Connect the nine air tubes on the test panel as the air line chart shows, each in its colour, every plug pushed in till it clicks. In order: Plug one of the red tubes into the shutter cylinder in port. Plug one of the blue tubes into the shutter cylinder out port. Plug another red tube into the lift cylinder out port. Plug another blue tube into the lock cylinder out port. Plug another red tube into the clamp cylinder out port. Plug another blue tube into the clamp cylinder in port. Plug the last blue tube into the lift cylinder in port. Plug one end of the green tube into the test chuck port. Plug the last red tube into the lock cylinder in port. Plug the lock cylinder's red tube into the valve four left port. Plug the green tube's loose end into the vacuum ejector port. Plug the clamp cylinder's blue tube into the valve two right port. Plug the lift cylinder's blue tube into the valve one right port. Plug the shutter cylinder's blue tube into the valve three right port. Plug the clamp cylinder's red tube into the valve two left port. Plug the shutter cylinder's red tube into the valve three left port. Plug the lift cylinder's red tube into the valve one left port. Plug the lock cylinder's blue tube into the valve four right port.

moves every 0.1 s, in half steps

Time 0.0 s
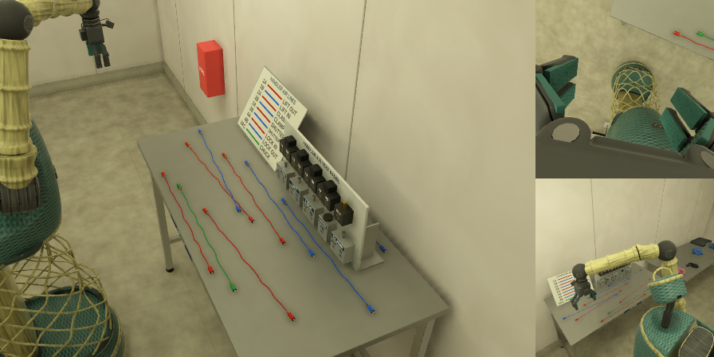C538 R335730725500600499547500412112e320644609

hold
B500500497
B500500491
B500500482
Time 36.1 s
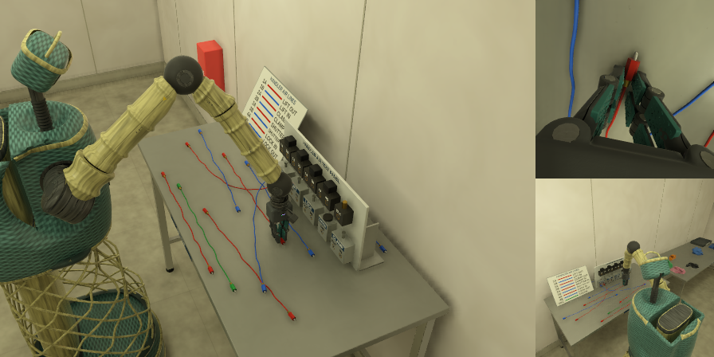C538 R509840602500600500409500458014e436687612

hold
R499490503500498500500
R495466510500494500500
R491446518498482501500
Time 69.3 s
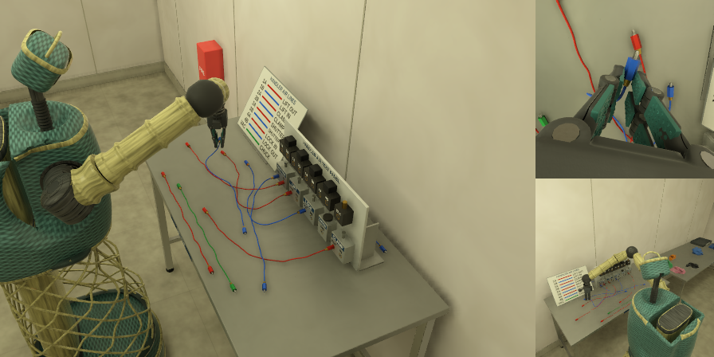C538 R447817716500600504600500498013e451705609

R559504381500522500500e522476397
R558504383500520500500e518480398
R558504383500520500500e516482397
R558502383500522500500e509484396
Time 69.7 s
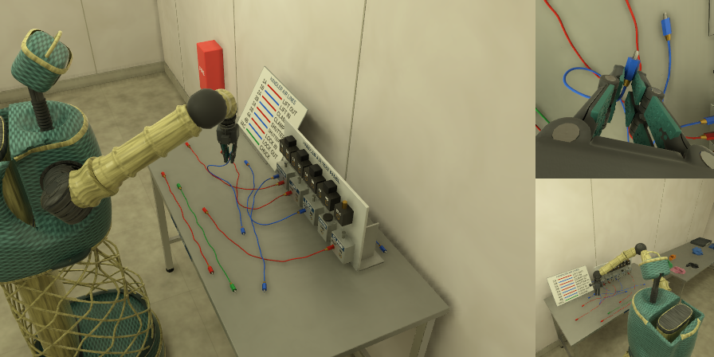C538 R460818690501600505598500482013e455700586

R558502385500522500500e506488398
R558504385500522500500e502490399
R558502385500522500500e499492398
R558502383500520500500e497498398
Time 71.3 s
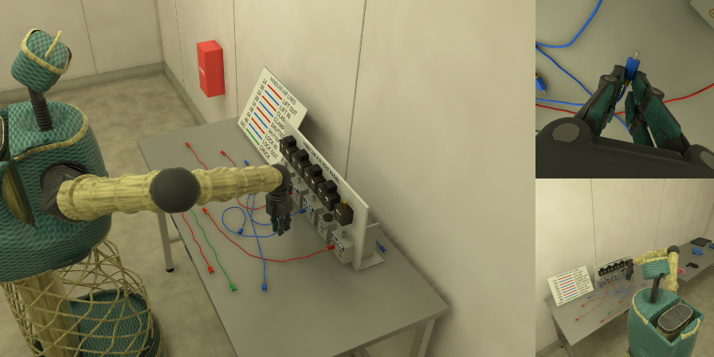C538 R510821593507599507569501427013e443708502

R558502385499522498500e475526441
R560504389499520498500e478528448
R566510402499520498500e489528466
R571514419499522498500e502522487
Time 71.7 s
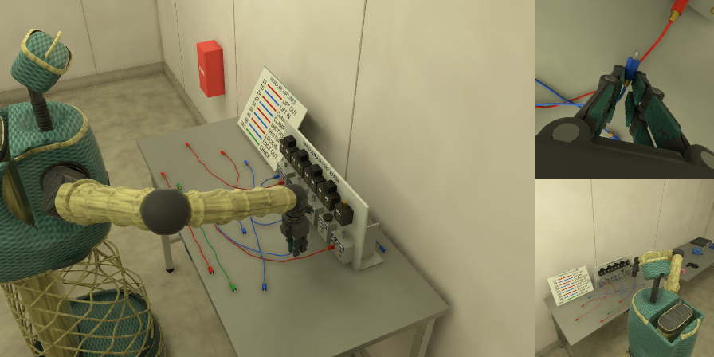C538 R525823567509599507555501416013e438714491

R573522446499520498500e518518509
R572524469499518496500e529518525
R562524485499514496500e530516530
R551520495499510496500e528514529
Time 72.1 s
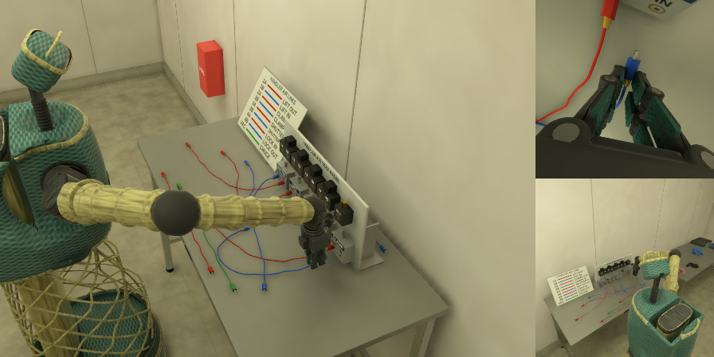C538 R540828560510599506544501410013e443719494

R537514499499508498500
R525508500499506498500
hold
R503498503
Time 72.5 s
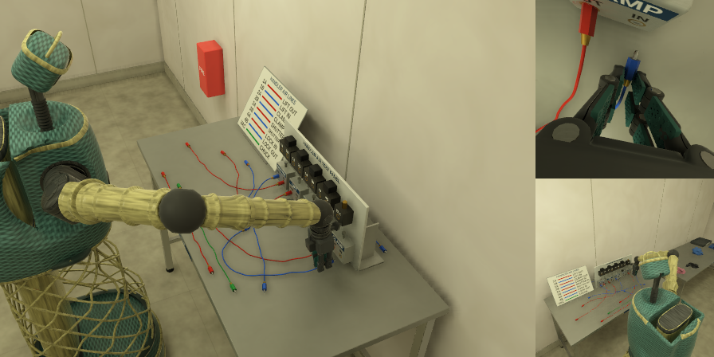C538 R544830559511599505541500409013e447720498

hold
hold
R498500501
hold
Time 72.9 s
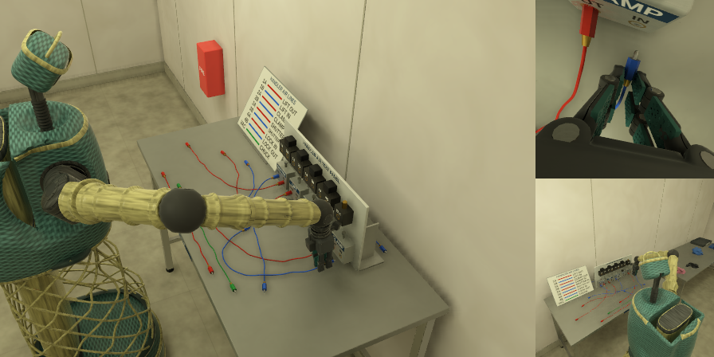C538 R544830559511599505541500409013e447720498

hold
hold
R499498503
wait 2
R498498501
Re500488508
Re503466529
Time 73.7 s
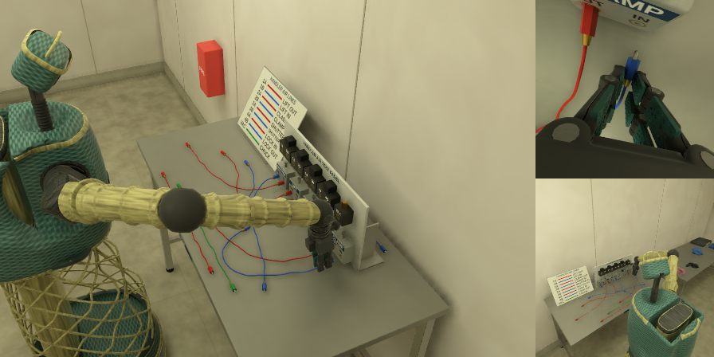C538 R544830559511599505541500409013e447719499

Re504450547
Re505448555
R499496503e503450558
Re504452560
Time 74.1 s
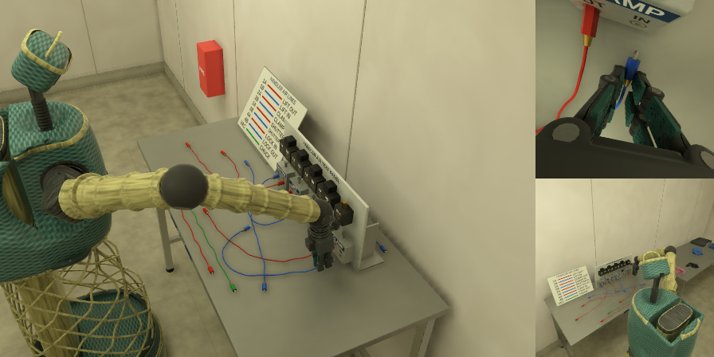C538 R544830560511599505541500409013e447709509

Re504456560
Re504460560
Re505464561
Re503468562
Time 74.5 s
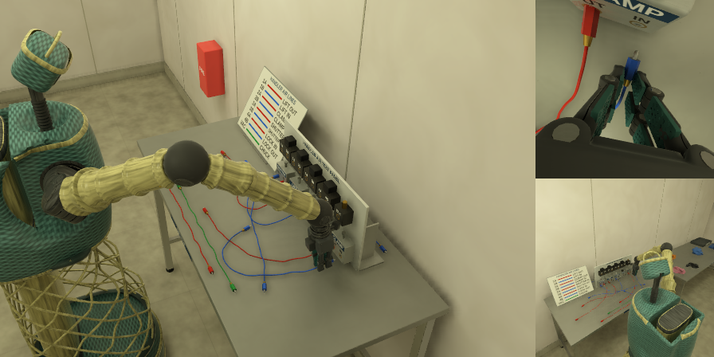C538 R544830559511599505541500409013e448700522

Re503472562
Re503474562
Re504476560
R498496501e502484547
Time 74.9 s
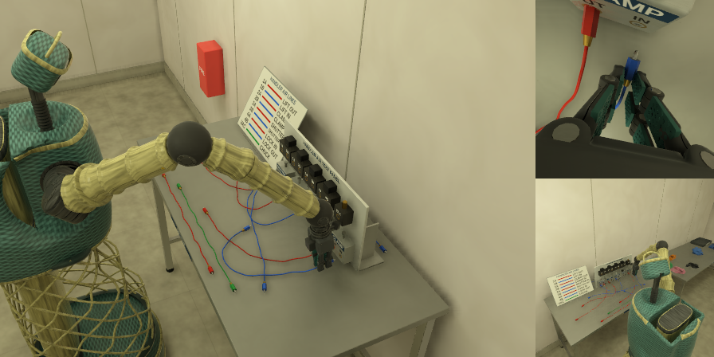C538 R544830559511599505541500409013e449694535

Re500492527
hold
R500500500
hold
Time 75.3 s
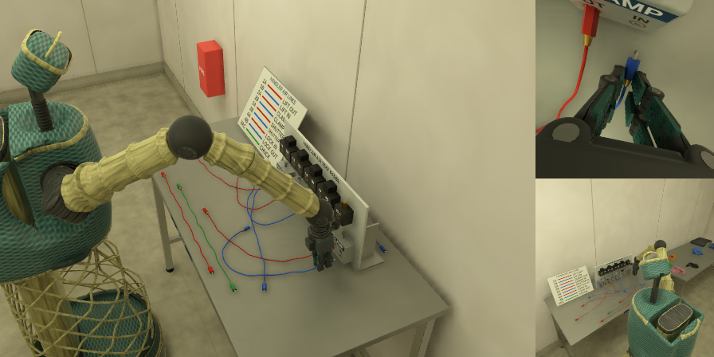C538 R544830559511599505541500409013e449693539

hold
R505498511
R512498519
R517500520
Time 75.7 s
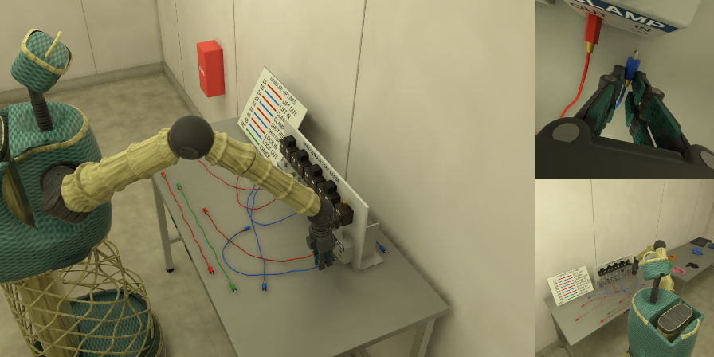C538 R546830561511599505541500409013e450694540

R517500515
R516498510
R513498507
R508498506
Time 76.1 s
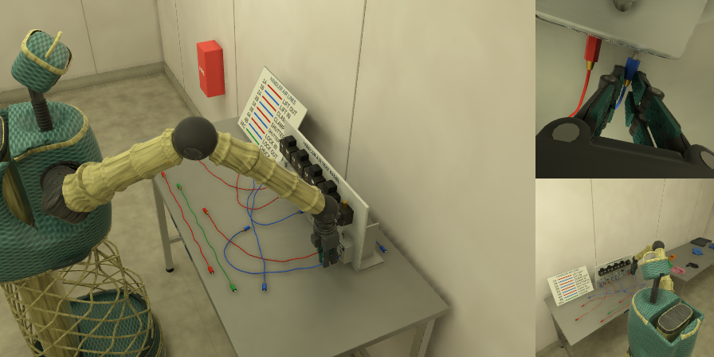C538 R549830564511599505541500409014e452696542

R508496504500500500500
R510494505
R513492507
R515492508
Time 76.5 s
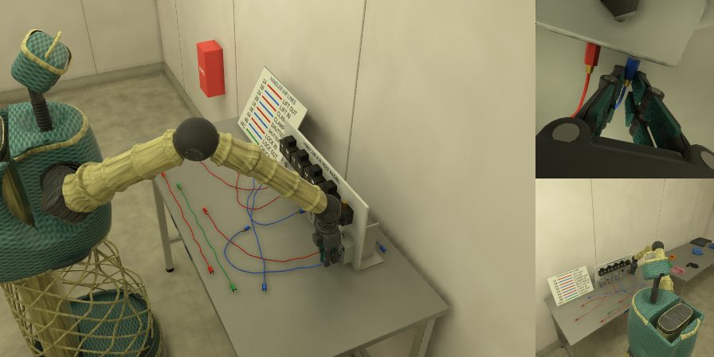C538 R550830564510599505541500409014e453697542

R517492507
R517494507
hold
R505496503
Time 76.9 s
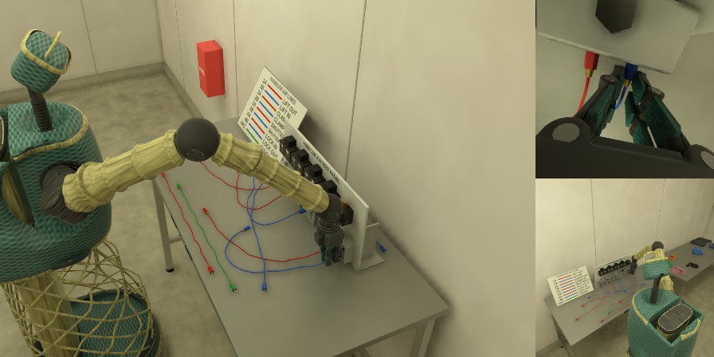C538 R551830565509599505541500409014e453698543

R497496499
R496496499
hold
hold
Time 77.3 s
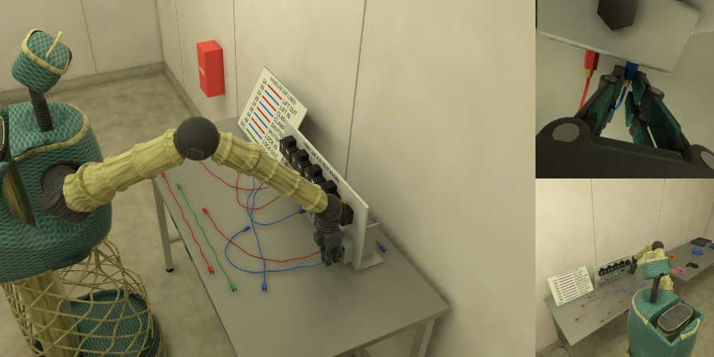C538 R551830565511599505541500409014e453697543

R498498501
hold
hold
hold
R498498501
hold
hold
hold
R498498501500500500515
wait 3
